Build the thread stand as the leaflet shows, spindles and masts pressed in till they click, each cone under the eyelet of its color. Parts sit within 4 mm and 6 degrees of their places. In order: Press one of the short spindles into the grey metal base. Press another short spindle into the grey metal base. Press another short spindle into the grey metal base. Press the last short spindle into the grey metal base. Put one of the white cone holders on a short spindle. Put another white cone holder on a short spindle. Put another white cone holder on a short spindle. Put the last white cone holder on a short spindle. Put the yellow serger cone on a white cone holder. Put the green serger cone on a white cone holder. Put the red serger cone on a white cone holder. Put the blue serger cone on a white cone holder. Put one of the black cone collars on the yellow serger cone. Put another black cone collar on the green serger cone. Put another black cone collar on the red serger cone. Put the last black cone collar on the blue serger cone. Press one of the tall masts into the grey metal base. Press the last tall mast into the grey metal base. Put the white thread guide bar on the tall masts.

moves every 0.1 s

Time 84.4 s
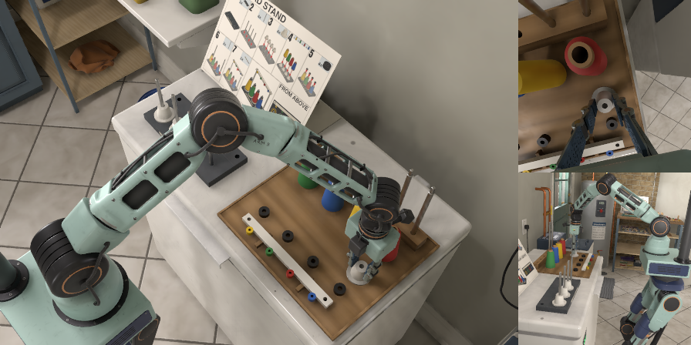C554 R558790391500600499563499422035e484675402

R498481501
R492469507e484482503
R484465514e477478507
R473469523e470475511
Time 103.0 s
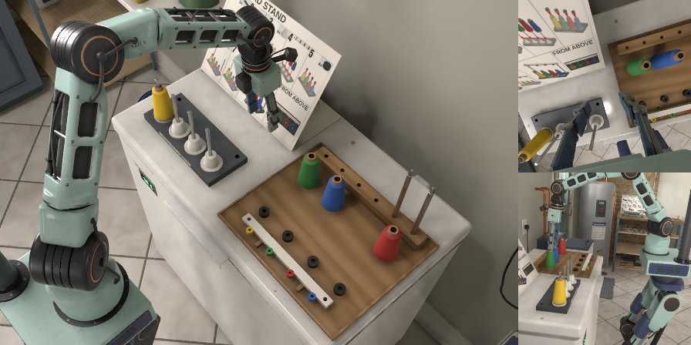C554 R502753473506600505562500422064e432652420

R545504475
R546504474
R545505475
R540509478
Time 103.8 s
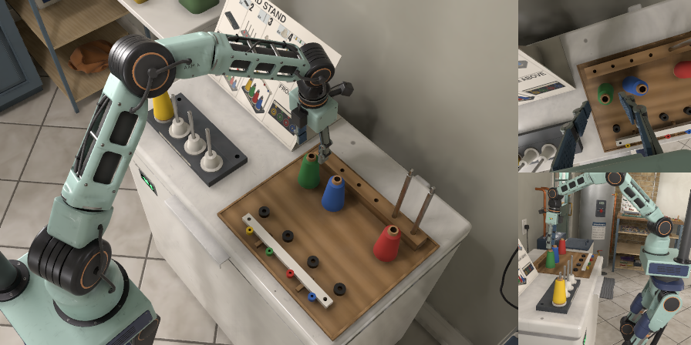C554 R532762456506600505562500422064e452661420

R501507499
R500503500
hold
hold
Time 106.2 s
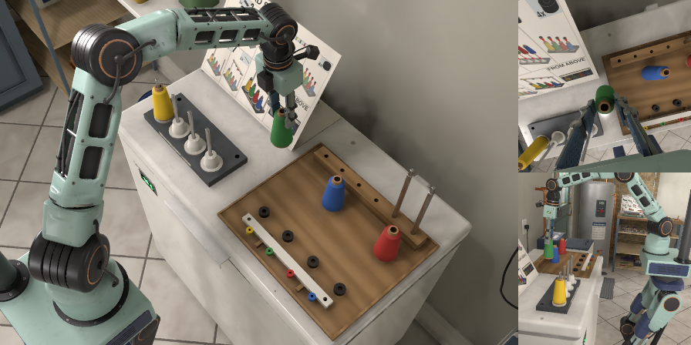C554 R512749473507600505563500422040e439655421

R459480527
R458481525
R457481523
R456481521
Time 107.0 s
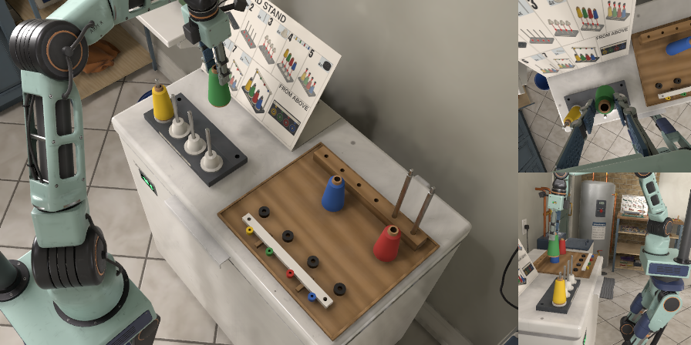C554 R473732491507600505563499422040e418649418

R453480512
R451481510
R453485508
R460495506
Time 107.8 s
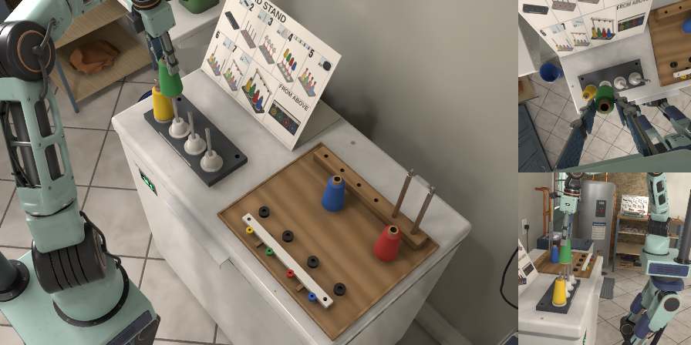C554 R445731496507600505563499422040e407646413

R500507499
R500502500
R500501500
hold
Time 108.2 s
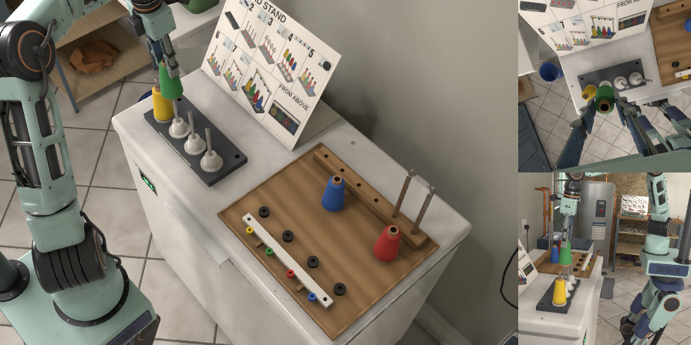C554 R445733496507600505563499422040e407647413

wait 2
R500501500
R500503501
R500509501
R500516500e495504505
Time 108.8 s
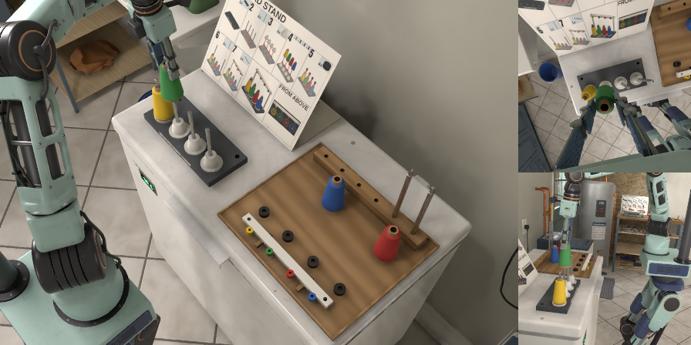C554 R445736496507600505563499422040e407647414

R500525500
R499532500
R500535500
R500535500
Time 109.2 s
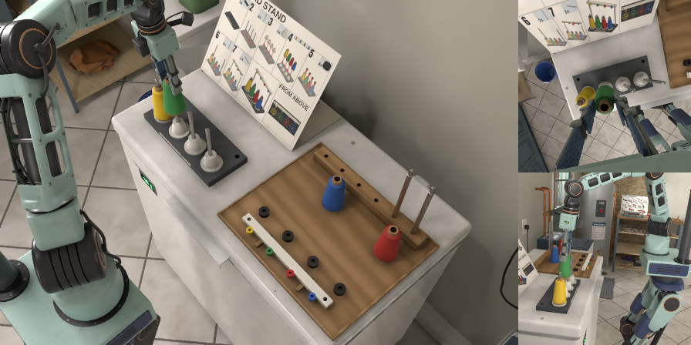C554 R445748496507600505563499422040e405650418

R500535500
R500535500
R499533500
R500529500
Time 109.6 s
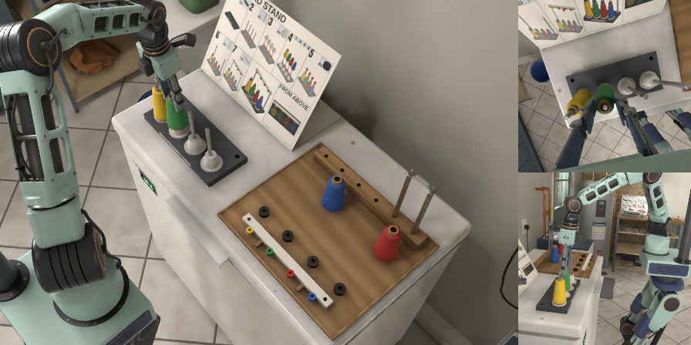C554 R445765497507600505563499422040e405654423

R500521500
R500513500
R500506500
hold
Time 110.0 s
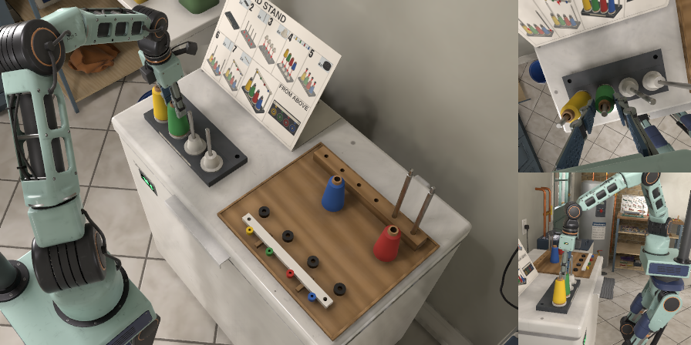C554 R445769496507600505563500422040e405656425

hold
R500501500500500500517
R500500500
hold
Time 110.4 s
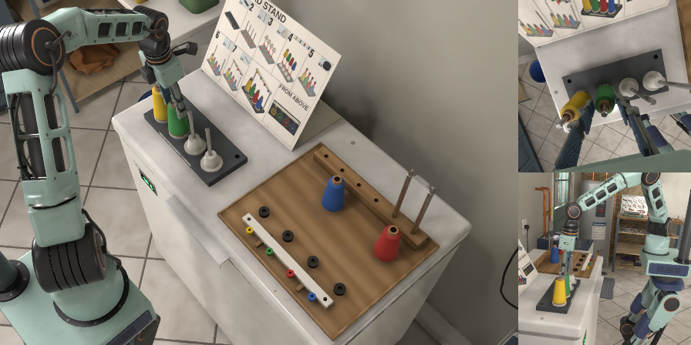C554 R445769496507600505563500422053e405656425

R499498500
R499489500
R500479500
R503465498e498490488
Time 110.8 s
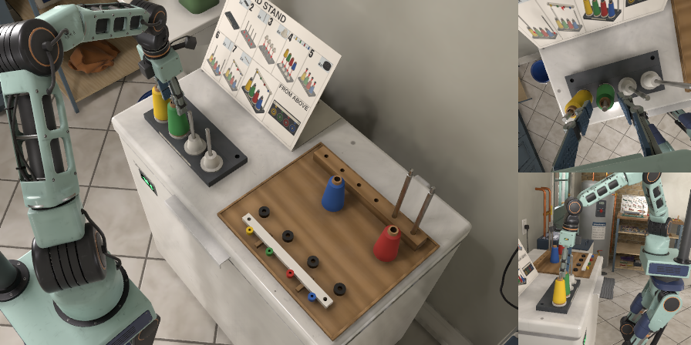C554 R445763496507600505563500422058e405654423

R507456495
R516458488
R527466481
R537479474
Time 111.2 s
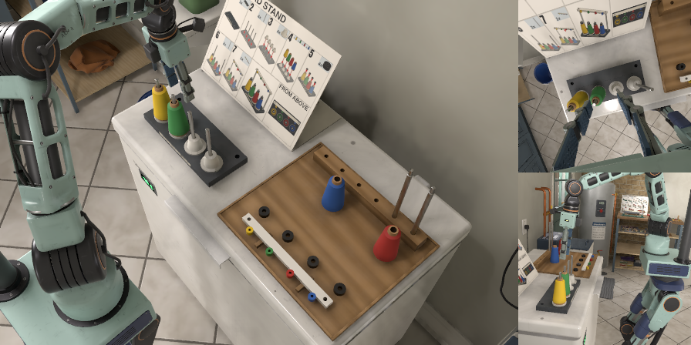C554 R454746490507600506563500422058e408648415

R542490470
R544498469
R544502470499500499506
R544504469e515497496
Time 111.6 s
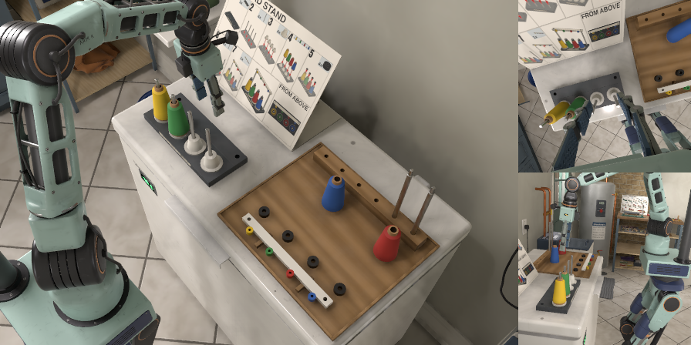C554 R473746477507600505563499422060e416644410

R543504469e515498497
R544504469500501500500e517499497
R544504470e518500498
R544504469e519501499
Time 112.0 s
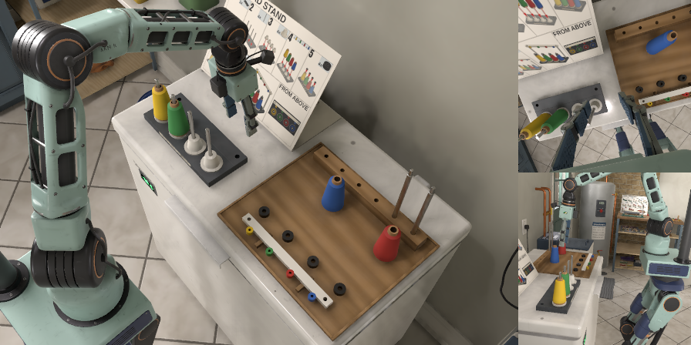C554 R492748463506600505562500422064e423643409

R543504469e520502500
R543504469e521503500
R544504469e523504501
R544504469e524506501
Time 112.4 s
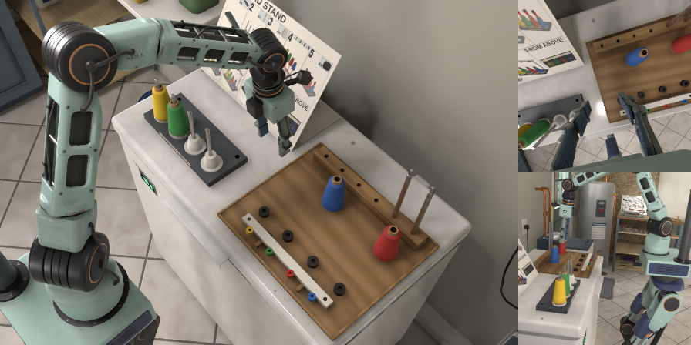C554 R508749451506600505562500422064e433645409

R544504469e525507501
R542504470e526508501
R543504469e527510500
R543504470e528511499
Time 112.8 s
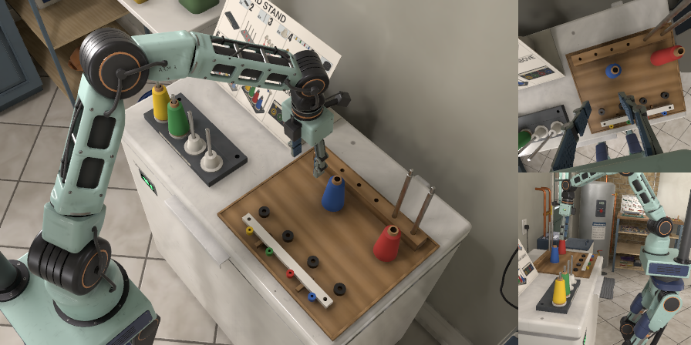C554 R529751436506600505562500422064e445648409

R544504469500499499500e531513498
R544504469
R543504469
R543504469
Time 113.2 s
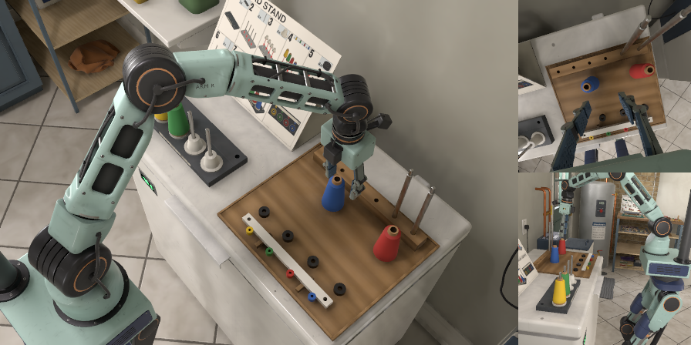C554 R548753423506600506563500422064e459655407

R543504469
R544505469
R542506470
R538510473
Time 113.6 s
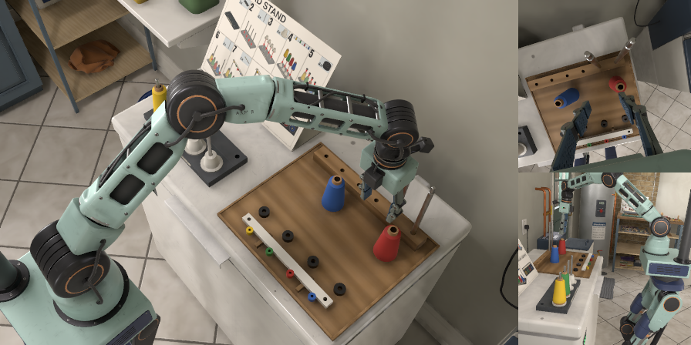C554 R567755409506600505563500422064e475664402

R532515477e528525491
R520520486
R510521493
R503514498
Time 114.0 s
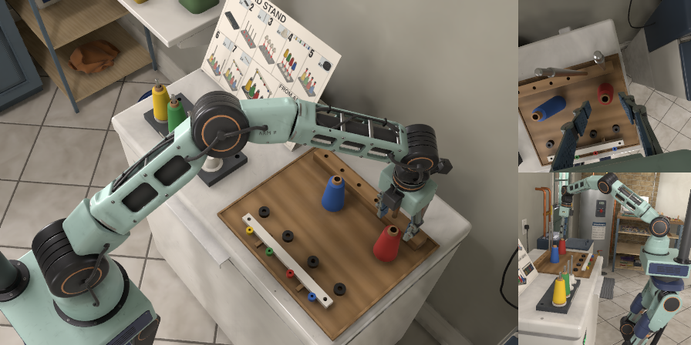C554 R574762404506600506563500422064e484673399

R501507500
hold
R499501500
hold
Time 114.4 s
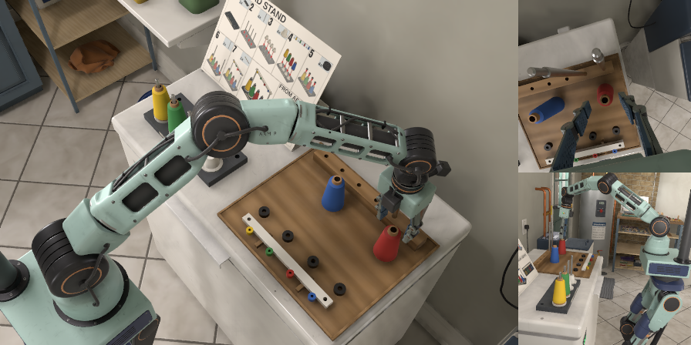C554 R574764404507600506563500422064e484674399

R500500500
hold
hold
R500505500
R501511500
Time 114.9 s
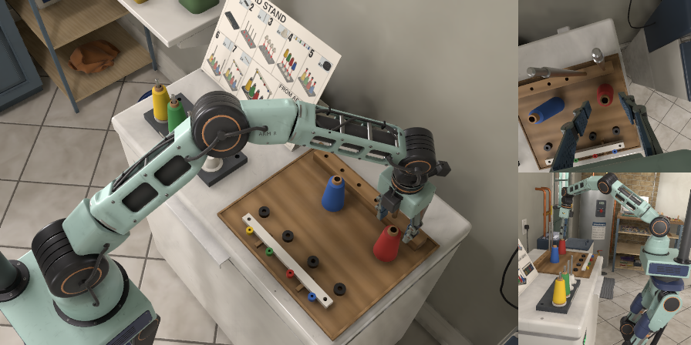C554 R574765404507600506563500422064e484674400

R501517500
R500520500500500500490
R500517500
R500511501500500500468
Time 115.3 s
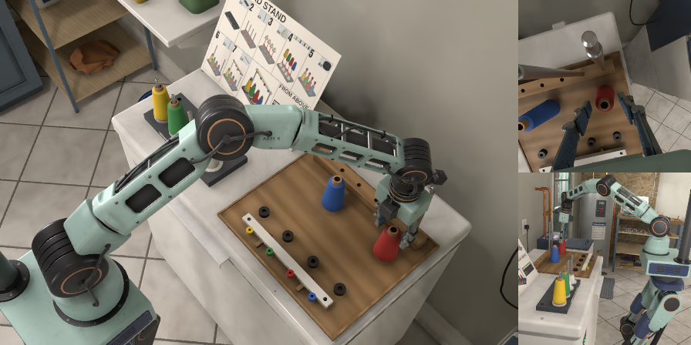C554 R575773404507600506563500422056e486677400

R500505500
R500503500
hold
hold
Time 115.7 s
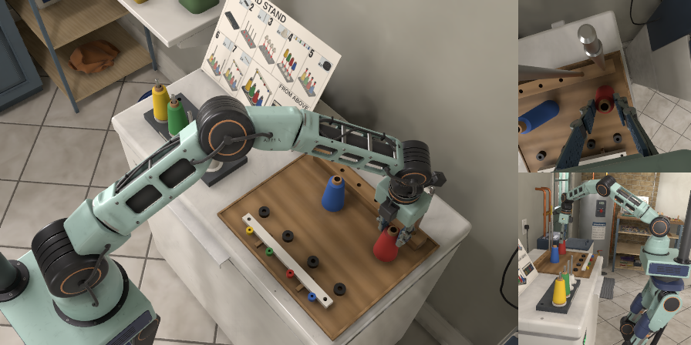C554 R575774404507600506563500422040e486677400

R500491500500500500490
R499479500
R494462504
R487453509
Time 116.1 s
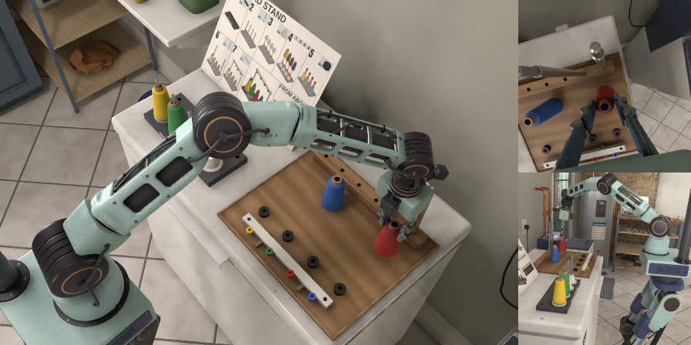C554 R574765405507600506563500422040e484673399

R477456515e475474508
R468464521
R461473526
R457479528
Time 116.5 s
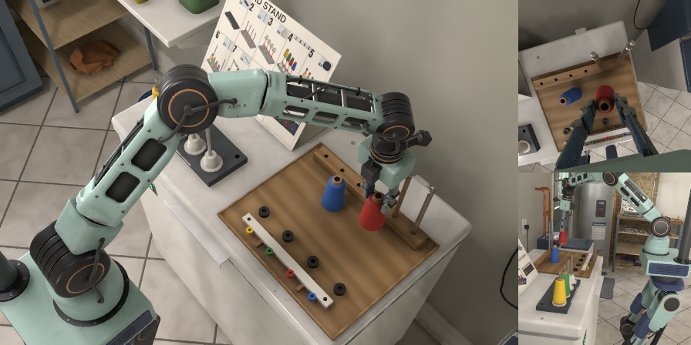C554 R561749413508600506563500422040e470660403

R455485529
R455488530
R455489530
R455489530e465484503
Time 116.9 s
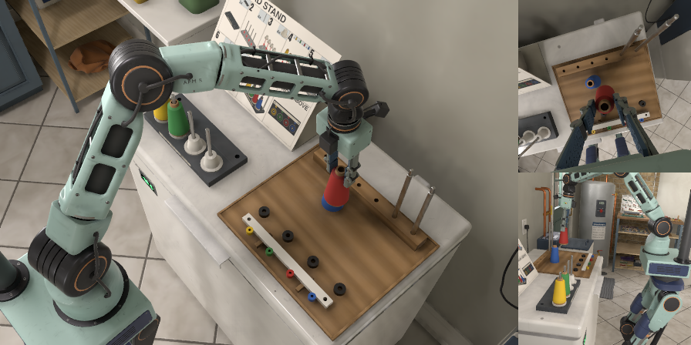C554 R541743426508600506563500422040e453650405

R454489530
R455489530
R455489530
R455489529
